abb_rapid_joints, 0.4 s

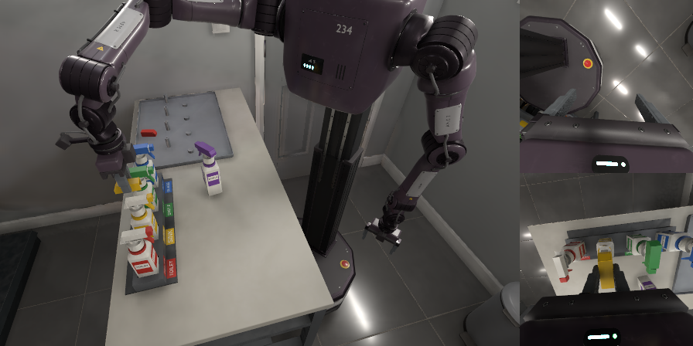R joints 103 36 -118 71 -74 17 -16, 584 -285 1105, 0 0 -100, -63 -77 0, 23. L joints -22 20 -57 34 8 -5 59, -59 280 569, -1 0 -100, 0 100 0, 110. Torso joints 903. Base. Camera 777 293 1625, -57 -44 -69, -61 79 0
T_ROB_R: MoveAbsJ [103.4,36.1,-117.8,70.7,-74.5,16.5,-16.4], vmax, fine, tool0;
T_ROB_R: g_MoveTo 23.1;
T_ROB_L: MoveAbsJ [-22.2,20.4,-57.5,34.1,7.8,-5.5,58.6], vmax, fine, tool0;
T_ROB_L: g_MoveTo 110.0;
Set_torso [903.4];
Set_base [0.0,0.0,0.0];

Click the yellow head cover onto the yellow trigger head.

T_ROB_R: MoveAbsJ [102.4,36.2,-117.8,70.6,-73.6,16.0,-16.4], vmax, fine, tool0;
T_ROB_R: g_MoveTo 0.0;
T_ROB_L: MoveAbsJ [-22.2,20.5,-57.5,34.2,7.8,-5.5,58.6], vmax, fine, tool0;
Set_base [0.0,-1.0,0.4];
